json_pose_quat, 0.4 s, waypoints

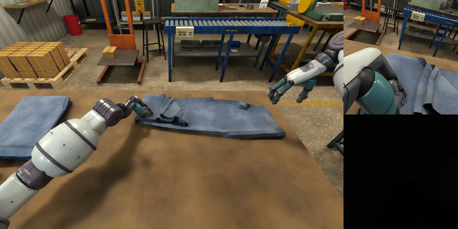R 790 -503 151, -1 0 -100, -1 100 0, 90, tips 21 3 153, 30 113 155, 6 113 155. L 830 109 34, 20 -65 -73, -95 -30 0, 0, tips 30 -54 100, 26 -59 153, 9 -54 93. Base. Head 0 43. Camera 220 0 591, 73 0 -68, 0 -100 0
{"right": {"position": [0.790, -0.503, 0.151], "rotation": [0.003, 0.004, -1.000, 0.000], "gripper": 0.090, "thumb": [0.021, 0.003, 0.153], "index": [0.030, 0.113, 0.155], "middle": [0.006, 0.113, 0.155]}, "left": {"position": [0.830, 0.109, 0.034], "rotation": [0.218, 0.750, -0.551, 0.293], "gripper": 0.000, "thumb": [0.030, -0.054, 0.100], "index": [0.026, -0.059, 0.153], "middle": [0.009, -0.054, 0.093]}, "base": [0.000, 0.000, 0.000], "head": [-0.001, 0.750]}

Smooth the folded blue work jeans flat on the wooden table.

{"right": {"index": [0.030, 0.113, 0.154]}, "left": {"position": [0.824, 0.102, 0.024], "rotation": [0.220, 0.750, -0.552, 0.292], "thumb": [0.030, -0.055, 0.100], "index": [0.025, -0.061, 0.154], "middle": [0.009, -0.055, 0.093]}}
